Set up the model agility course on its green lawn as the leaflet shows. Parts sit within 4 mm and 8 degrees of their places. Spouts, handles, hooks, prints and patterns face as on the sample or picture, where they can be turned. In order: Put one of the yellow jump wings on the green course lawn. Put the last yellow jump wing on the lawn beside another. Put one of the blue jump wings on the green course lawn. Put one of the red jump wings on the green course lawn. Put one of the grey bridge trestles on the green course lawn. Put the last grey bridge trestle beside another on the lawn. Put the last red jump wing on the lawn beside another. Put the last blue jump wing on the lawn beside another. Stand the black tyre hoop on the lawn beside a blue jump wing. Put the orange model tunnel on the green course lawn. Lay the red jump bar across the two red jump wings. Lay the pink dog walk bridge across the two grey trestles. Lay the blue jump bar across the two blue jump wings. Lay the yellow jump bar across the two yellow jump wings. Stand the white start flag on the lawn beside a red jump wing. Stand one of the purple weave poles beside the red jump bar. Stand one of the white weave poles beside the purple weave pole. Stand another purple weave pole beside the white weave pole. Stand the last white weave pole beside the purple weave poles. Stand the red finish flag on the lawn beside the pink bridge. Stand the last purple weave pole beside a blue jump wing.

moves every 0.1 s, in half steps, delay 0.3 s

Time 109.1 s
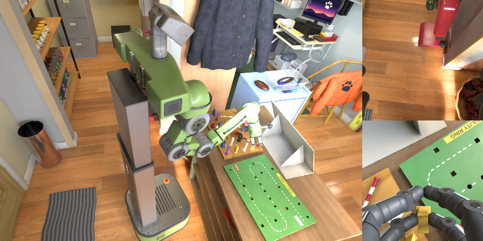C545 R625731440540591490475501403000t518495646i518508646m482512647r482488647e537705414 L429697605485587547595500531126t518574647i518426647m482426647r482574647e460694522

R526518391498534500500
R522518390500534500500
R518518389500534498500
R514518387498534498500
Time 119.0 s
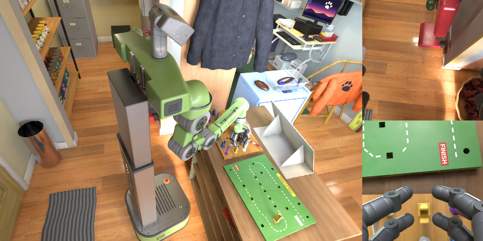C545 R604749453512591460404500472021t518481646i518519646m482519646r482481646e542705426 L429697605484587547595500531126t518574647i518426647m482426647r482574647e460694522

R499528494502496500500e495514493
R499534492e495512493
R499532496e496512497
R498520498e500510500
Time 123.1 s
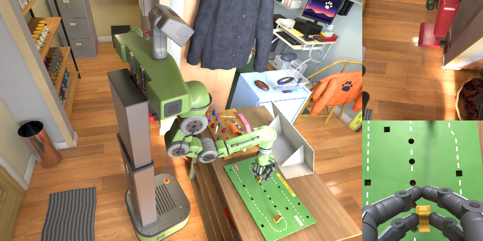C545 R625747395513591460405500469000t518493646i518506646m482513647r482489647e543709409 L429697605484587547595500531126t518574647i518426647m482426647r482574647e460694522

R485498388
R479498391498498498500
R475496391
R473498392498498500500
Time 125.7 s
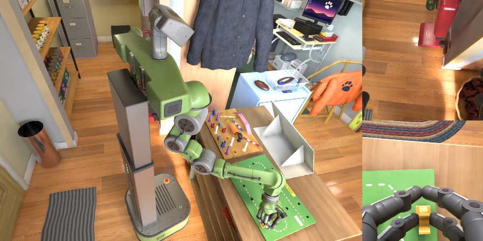C545 R617755341512591460406498467000t518492646i518507646m482514647r482489646e540713396 L429697605484587547595500531126t518574647i518426647m482426647r482574647e460694522

hold
hold
R498490500
R498476498
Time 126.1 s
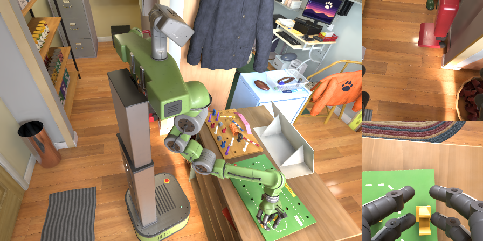C545 R618755341512591460406498467017t518483647i518517647m482517647r482483646e540713396 L429697605484587547595500531126t518574647i518426647m482426647r482574647e460694522

R498464498
R498462498
R498472498
R498486498
hold
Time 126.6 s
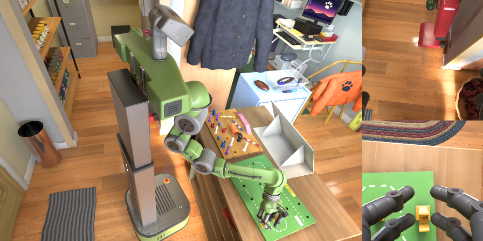C545 R618751340513591460406498467018t518483647i518517647m482517647r482483646e541712395 L429697605484587547595500531126t518574647i518426647m482426647r482574647e460694522

hold
Rt500506500i500495500m500495500r500504501
hold
Rt500506500i500495500m500495500r500505500
Rt500506500i500495500m500495500r500506500
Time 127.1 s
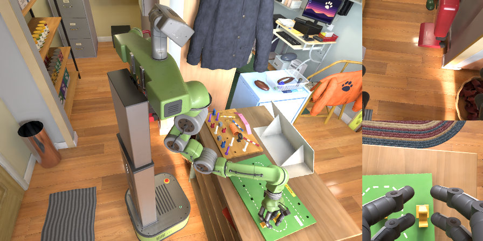C545 R617747340512591460406498467018t518483647i518517647m482517647r482483646e541710395 L429697605484587547595500531126t518574647i518426647m482426647r482574647e460694522

Rt500506500i500495500m500495500r500506500
Rt500505500i500495500m500495500r500506500
R498504500i500495500m500494500r500506500
R498512500t500504498i500495498m500495498r500506498
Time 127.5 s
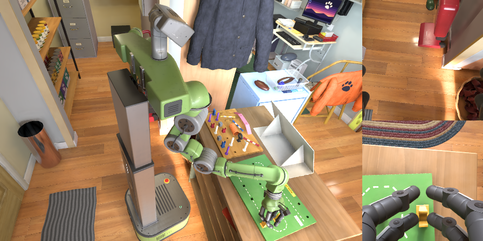C545 R617747340512591460406498467005t518491647i518511647m482512647r482488647e541710395 L429697605484587547595500531126t518574647i518426647m482426647r482574647e460694522

R500520498t500513493i500482491m500483491r500518491
R500524498t500507497i500491496m500492496r500509496
R498526500t500505499i500494498m500496499r500505498
R498528498i500495498m500496499
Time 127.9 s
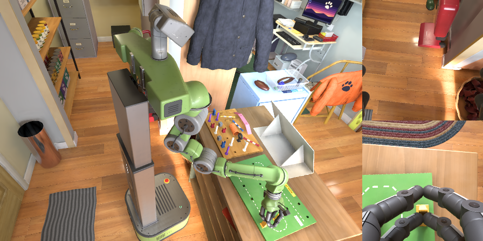C545 R617748341512591460406498467000t518495647i518508647m482507647r482493647e541711395 L429697605484587547595500531126t518574647i518426647m482426647r482574647e460694522

R498526498t500503498m500497499
Rt500502498i500495498m500499500r500505498
Rt500504498m500499501r500507497
Rt500504498m500499501
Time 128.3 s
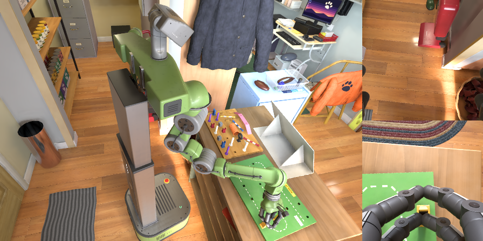C545 R618751341513591460406499467000t518496647i518508647m482504645r482493647e541712395 L429697605485587547595500531126t518574647i518426647m482426647r482574647e460694522

Rt500503498
R499508496
R499490496
R503474507500496500500t500501499i500497498m500501501r500506497
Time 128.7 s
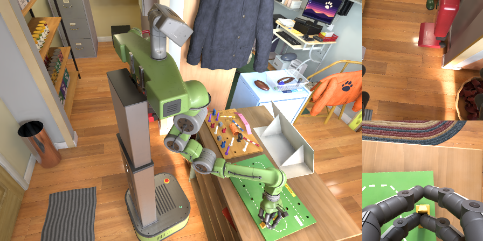C545 R617752341513591460406499467000t518495647i518508647m482503644r482491648e541712395 L429697605485587547595500531126t518574647i518426647m482426647r482574647e460694522

R512460526498486498500t500495499i500503499m500507501r500499498
R518464552500478498500t500488500i500510500m500512501r500491500
R525478573500470498500t500487500i500512500m500513501r500488500
R533494586500464498500i500509501m500509501
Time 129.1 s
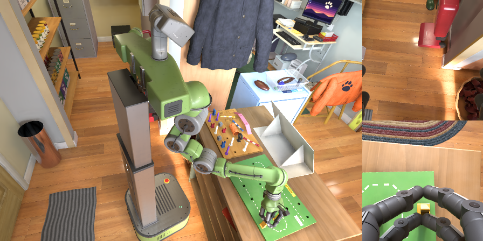C545 R618749342513591461406499465000t518494646i518507646m482506646r482493647e541711395 L430697605484587547595500531126t518574647i518426647m482426647r482574647e460694522

R540498591500462498500r500495500
R541500596502464500500
R539500597502464500500
R535500601502466500500t500501500
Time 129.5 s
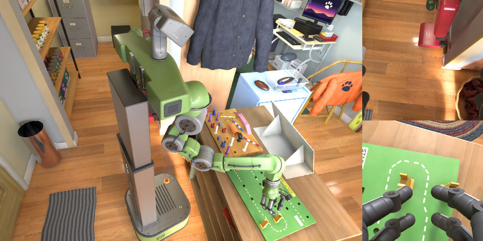C545 R624745358523590464417500445022t518481646i518518647m482518647r482482646e539711399 L429697605484587547595500531126t518574647i518426647m482426647r482574647e460694522

R528500602500468498500i500499499r500501500
R520498602500468498500
R513500605502470500500
R510498605502470500500
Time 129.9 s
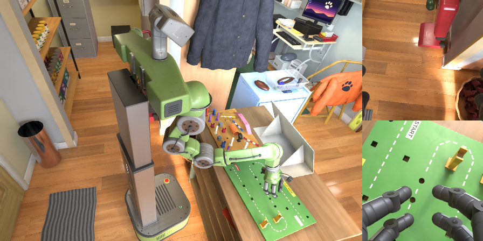C545 R633745379531591471433499426022t518481646i518519647m482519647r482481646e540711402 L429697605484587547595500531126t518574647i518426647m482426647r482574647e460694522

R505500606502470500500
R499500605502472500500
R493500606502474500500
R485498605502472498500
